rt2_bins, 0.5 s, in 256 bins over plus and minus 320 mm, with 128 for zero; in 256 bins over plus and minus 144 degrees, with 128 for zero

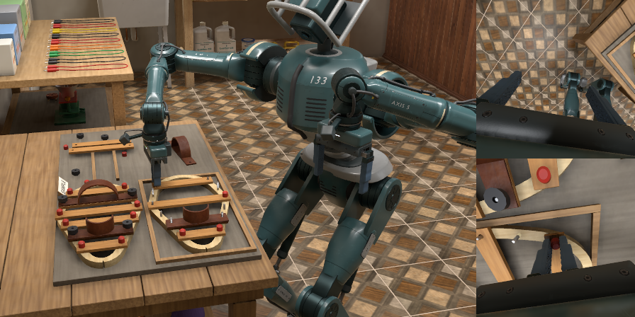R 411 -290 56, 1 0 -100, -42 -91 0, 15. L 379 343 275, 0 0 -100, 0 -100 0, 110. Base. Camera 1371 1056 855, -63 -66 -41, -72 69 0

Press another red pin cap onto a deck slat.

0 128 128 129 128 128 128 255 128 128 128 128 128 128 0 128 128 128
